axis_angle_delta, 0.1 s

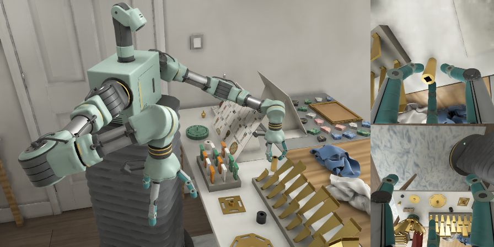R 336 -452 372, 0 0 -100, 0 100 0, 142, tips 0 -82 147, 71 41 147, -71 41 147. L 607 267 71, 7 -12 -99, -55 82 -14, 40, tips 0 28 146, 24 -14 146, -24 -14 146. Base. Camera 603 -1059 969, -27 83 -49, 95 30 -3

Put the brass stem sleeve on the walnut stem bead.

right position: 0.0 0.0 0.0; rotation: 0.12 -0.99 -0.03 0.1
left position: 0.0 0.0 0.0; gripper: 3.9; thumb: 0.0 -0.1 0.0; index: -0.1 0.1 0.0; middle: 0.1 0.1 0.0
base: 0.0 0.0 0.0
